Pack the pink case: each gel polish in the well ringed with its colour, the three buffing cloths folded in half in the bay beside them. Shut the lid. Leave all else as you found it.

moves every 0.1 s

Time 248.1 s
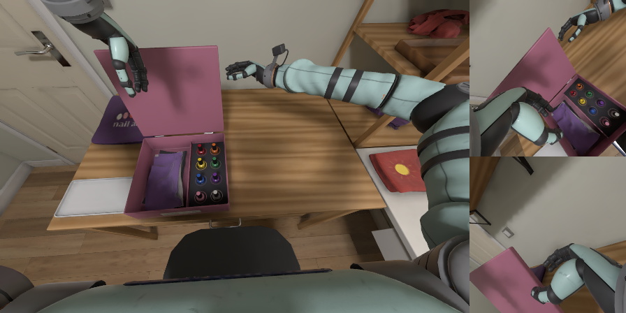C558 R493569369402517488492519598039t513514604i518566605m503566605e593547304 L450547320503591458507458410032t512483604i518439605m504438605e390500272 E497552

R472498498t500507500i500496500m500498500
R475498497t500502500i500499500m500499500
R482498497t500506500i500496500m500497500
R489498497t500497500i500501500m500499500
R496498498i500501500
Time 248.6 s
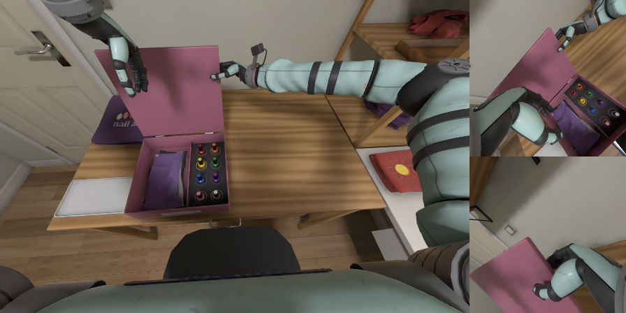C558 R482569369402517489492519598031t513519604i518562605m503563605e584540308 L450547320504591458507458410032t512483604i518439605m504438605e390500272 E497552

hold
hold
Rt500502500i500498500m500497500
Rt500508500i500492500m500492500
Rt500502500i500498500m500499500
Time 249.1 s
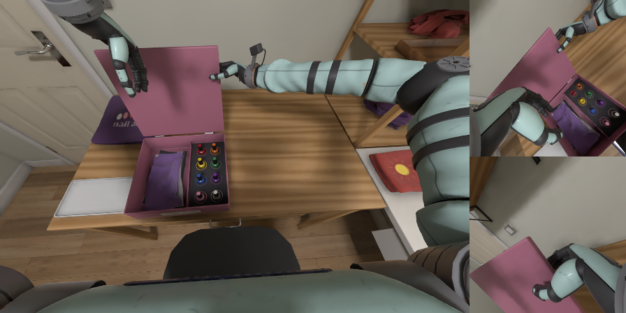C558 R482569369402517489492519598027t513519604i518559605m503558605e584540309 L450547320504591458507458410032t512483604i518439605m504438605e390500272 E497552

Rt501509499i500495499m500498499
Rt500502500i500497500m500496500
Rt500502500
Rt500501501i500497501m500496501
Rt500502501i500497500
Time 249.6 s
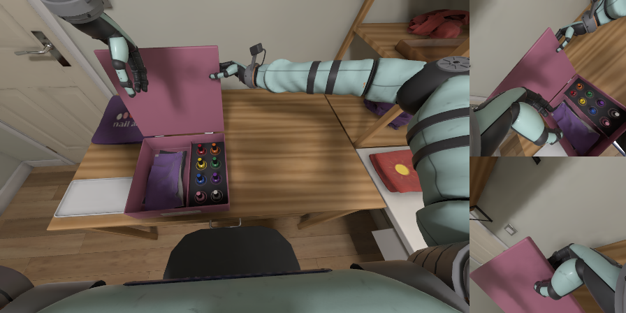C558 R482569369402517489492519598019t513523604i518555606m503554606e584540309 L450547320504591458507458410032t512483604i518439605m504438605e390500272 E497552

Ri500499500m500499500
Rt500509497i500493498m500496498
R500498498t500502500i500499500m500499500
R500497495502500499500
R501497490504500499500
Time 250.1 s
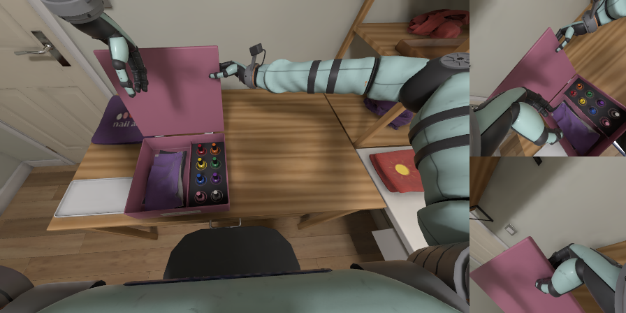C558 R482569368402518489492517598014t513526604i518553605m503553606e584539308 L450547320504591458507458410032t512483604i518439605m504438605e390500272 E497552

R502496485506500499500e504493498
R502495482509500499500m500500499e505491497
R501496479510500498500e504489497
R501496477511499498500e503488497
R502497476512499498500e503490497
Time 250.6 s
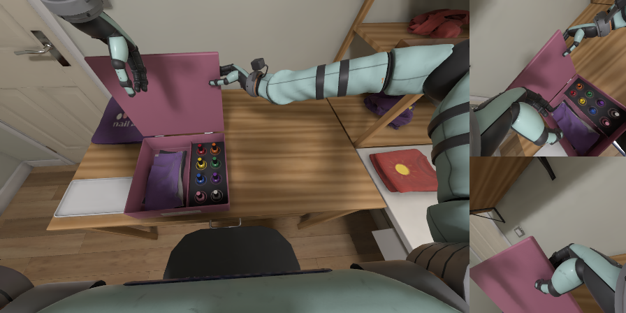C558 R483567358403522492492499600015t513526605i518554605m503554605e586531307 L450547320504591458507458410032t512483604i518439605m504438605e390500272 E497552

R502498476512500498500m500499500e503491497
R502500477511500498500
R502500477511500498500
R502502477511500498500
R502502477511500498500
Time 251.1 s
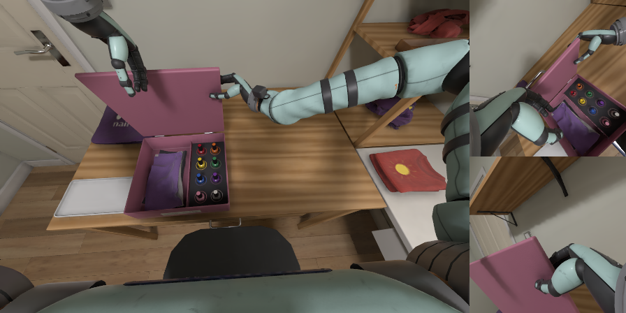C558 R484569346404528499492478597015t513526605i518553605m503553605e588527305 L450547320504591458507458410032t512483604i518439605m504438605e390499272 E497552

R502503477511500499500
R502504477512500499500
R502506477512501498500
R502506478511501498500
R501507479511501499500
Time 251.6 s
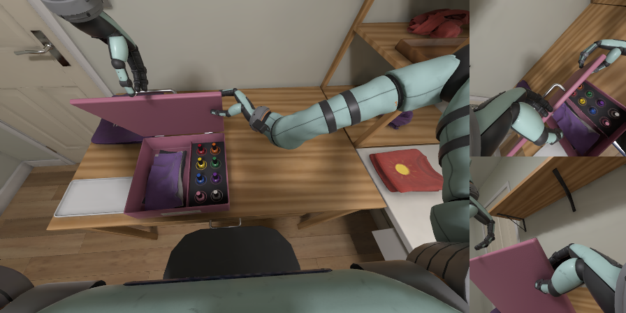C558 R485572334405530507493457590015t513526605i518553605m503553605e589531305 L450547320504591458507458410032t512483604i518439605m504438605e390500272 E497552

R501508479511501499500
R501507481510501499500e497511503
R501507485508500499500
R501505489506500499500
R501503491505501499500
